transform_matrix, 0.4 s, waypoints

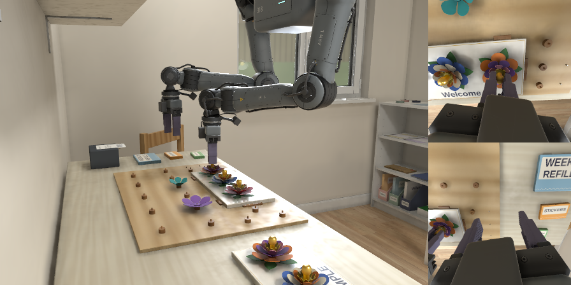R 336 -309 150, 0 0 -100, 17 -98 0, 70. L 245 -112 75, 0 0 -100, -26 -97 0, 15. Base. Camera 657 1015 381, -34 -92 -20, -94 35 -1
right matrix: 0.985 0.174 0.000 0.336 0.174 -0.985 0.000 -0.309 0.000 0.000 -1.000 0.150; gripper: 0.070
left matrix: 0.966 -0.258 0.001 0.245 -0.258 -0.966 -0.002 -0.112 0.002 0.002 -1.000 0.075; gripper: 0.015
base: 0.000 0.000 0.000

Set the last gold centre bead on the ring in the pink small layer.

left matrix: 0.966 -0.257 0.002 0.245 -0.257 -0.966 -0.002 -0.112 0.003 0.001 -1.000 0.071; gripper: 0.030
